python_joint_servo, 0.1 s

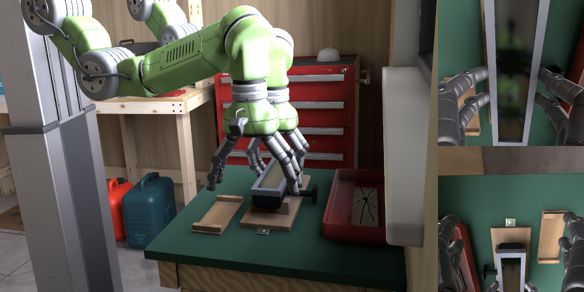R joints 18 -11 40 79 52 -138 -137, 444 -318 118, 0 0 -100, -99 15 0, 126, tips 18 -74 146, 18 74 147, -18 74 147, -18 -74 146. L joints -40 25 13 56 143 114 -7, 474 -129 74, 0 0 -100, 99 -15 0, 56, tips 18 38 146, 18 -34 147, -18 -34 147, -18 38 147. Torso joints 841. Base. Camera 531 -1037 405, -19 94 -29, 98 18 -7
right.servo_j([0.320, -0.193, 0.693, 1.381, 0.912, -2.401, -2.397])
right.gripper.move(0.126)
right.move_thumb(0.018, -0.074, 0.146)
right.move_index(0.018, 0.074, 0.147)
right.move_middle(-0.018, 0.074, 0.147)
right.move_ring(-0.018, -0.074, 0.146)
left.servo_j([-0.692, 0.436, 0.225, 0.970, 2.487, 1.992, -0.117])
left.gripper.move(0.056)
left.move_thumb(0.018, 0.038, 0.146)
left.move_index(0.018, -0.034, 0.147)
left.move_middle(-0.018, -0.034, 0.147)
left.move_ring(-0.018, 0.038, 0.147)
torso.move(0.841)
base.move(0.000, 0.000, 0.000)

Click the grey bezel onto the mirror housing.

right.servo_j([0.323, -0.230, 0.717, 1.406, 0.928, -2.424, -2.385])
right.move_thumb(0.018, -0.075, 0.147)
left.servo_j([-0.694, 0.418, 0.255, 0.993, 2.458, 2.043, -0.142])
left.move_thumb(0.018, 0.038, 0.145)
left.move_index(0.018, -0.035, 0.147)
left.move_middle(-0.018, -0.035, 0.146)
left.move_ring(-0.018, 0.038, 0.146)
